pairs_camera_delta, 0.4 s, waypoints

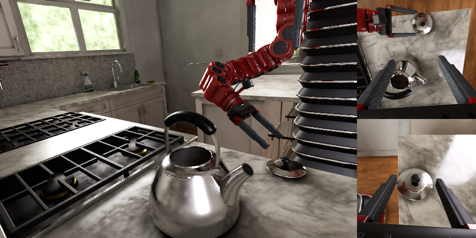R 263 57 561, 59 67 -45, -75 26 -60, 73. L 208 -164 441, 9 95 30, 77 12 -63, 80. Camera 326, -9 -95 -29

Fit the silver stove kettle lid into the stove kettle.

R: position x=+34 y=+55 z=-19 rotation rx=-3.1 ry=+0.9 rz=-2.3 grip=-35 | L: position x=+0 y=+0 z=+0
